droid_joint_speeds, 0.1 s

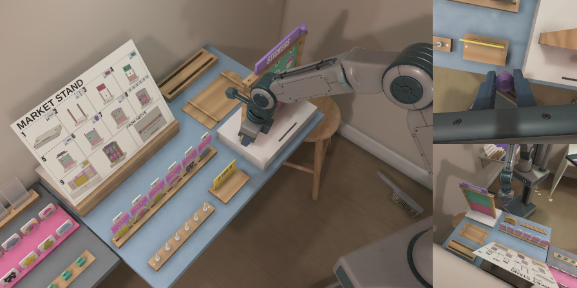R joints -19 37 11 97 -7 36 -8, 566 273 200, 13 12 -98, 66 -75 0, 22. Torso joints 579. Base. Camera -56 643 1218, 52 -23 -83, -40 -92 1

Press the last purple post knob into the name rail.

[0.31, -0.26, 0.27, -0.28, 0.03, 0.62, -0.71, 1.00, 0.000, 0.000, 0.000, 0.00]
